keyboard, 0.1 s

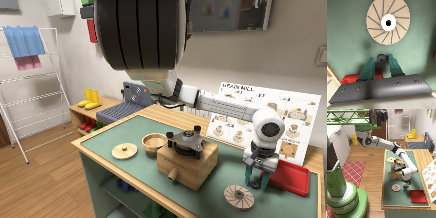R 305 481 482, 1 100 0, -79 0 61, 40. Camera 516, -1 38 92, 100 3 0

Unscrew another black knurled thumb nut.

> a6 r16 w5 e5
